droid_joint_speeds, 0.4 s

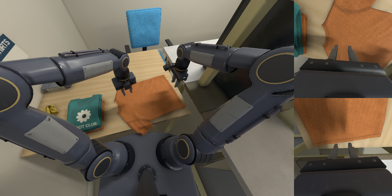R joints 2 19 9 99 -25 67 -85, 445 -224 91, 0 0 -100, 98 22 0, 33. L joints -32 20 -4 104 -18 67 60, 387 80 110, -1 0 -100, 39 -92 -1, 32. Torso joints 386. Base. Head -5 58. Camera 41 -6 585, 53 -5 -85, -9 -100 0

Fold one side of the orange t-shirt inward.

[-0.05, 0.22, 0.01, -0.28, -0.02, 0.08, 0.00, 0.68, 0.24, 0.20, 0.08, -0.31, -0.05, 0.06, -0.88, 0.68, 0.000, 0.000, 0.000, 0.000, 0.00, 0.00]
